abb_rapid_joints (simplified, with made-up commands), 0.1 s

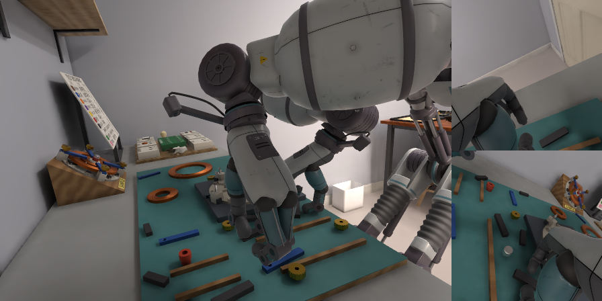R joints 126 4 -104 108 65 -103 137, 612 162 11, 0 0 -100, 83 -56 0, 11, tips 24 36 133, 26 80 135, 9 55 93. L joints 131 46 -103 91 76 -105 143, 801 336 90, 9 -12 -99, 15 -98 14, 7, tips 24 -38 133, 26 -78 135, 8 -54 92. Torso joints 364. Base. Camera 922 626 313, -30 -92 -25, -94 33 -9
T_ROB_R: MoveAbsJ [126.5,4.4,-104.2,107.6,65.4,-103.2,137.1], v10, fine, tool0;
T_ROB_R: g_MoveTo 10.7;
T_ROB_R: Set_thumb [24.2,36.4,133.3];
T_ROB_R: Set_index [25.9,80.2,134.9];
T_ROB_R: Set_middle [8.9,54.7,92.7];
T_ROB_L: MoveAbsJ [131.5,45.7,-102.8,91.5,76.0,-105.2,143.2], v10, fine, tool0;
T_ROB_L: g_MoveTo 7.3;
T_ROB_L: Set_thumb [24.4,-38.3,132.9];
T_ROB_L: Set_index [26.4,-77.6,135.1];
T_ROB_L: Set_middle [8.5,-54.3,92.5];
Set_torso [363.7];
Set_base [0.0,0.0,0.0];

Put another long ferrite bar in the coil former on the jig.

T_ROB_R: MoveAbsJ [126.4,4.5,-104.2,107.7,65.3,-103.2,137.1], v10, fine, tool0;
T_ROB_R: g_MoveTo 11.0;
T_ROB_R: Set_thumb [24.3,35.6,133.3];
T_ROB_R: Set_index [26.0,79.2,135.8];
T_ROB_R: Set_middle [8.9,54.7,92.8];
T_ROB_L: g_MoveTo 7.2;
T_ROB_L: Set_thumb [24.2,-38.2,133.0];
T_ROB_L: Set_index [26.0,-76.9,135.2];
T_ROB_L: Set_middle [8.4,-54.0,93.2];
